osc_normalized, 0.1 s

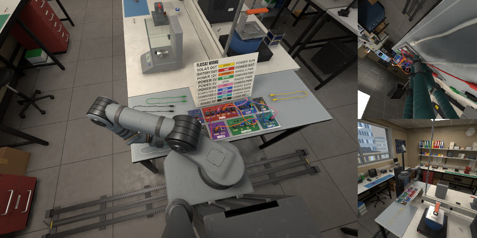R 287 86 904, 0 -89 -47, 0 47 -89, 15. Base. Camera 3 158 1707, 46 -8 -89, -17 -98 0

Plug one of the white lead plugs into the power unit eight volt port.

[0.027, -0.024, 0.136, 0.031, -0.002, -0.079, 0.85, 0.000, 0.000, 0.000]
